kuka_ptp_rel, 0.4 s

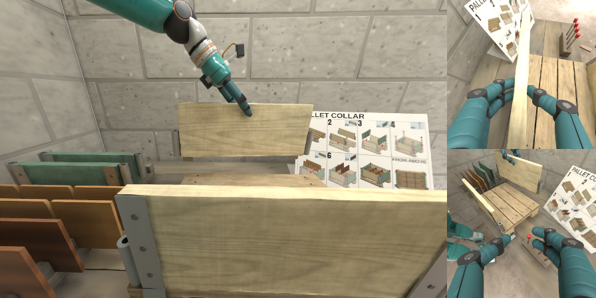R joints 50 67 -12 85 -64 89 -144, 500 -283 1091, 14 75 -64, 98 -18 0, 34, tips 0 -26 146, 12 25 147, -12 25 147. L joints 107 78 -104 99 -58 34 -115, 565 211 1032, 41 -49 -77, -79 -62 -2, 13, tips 0 15 144, 12 -16 146, -12 -16 146. Torso joints 482. Base. Head 31 21. Camera 188 49 1077, 80 49 -35, 52 -85 0

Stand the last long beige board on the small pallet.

R: PTP_REL {A1 0.03, A2 -0.04, A3 -0.05, A4 -0.05, A5 -0.02, A6 0.00, A7 -0.01}
R: GRIP(33.9)
L: PTP_REL {A1 -6.00, A2 -4.09, A3 4.27, A4 -5.20, A5 4.93, A6 1.95, A7 -10.56}
L: GRIP(0.1)
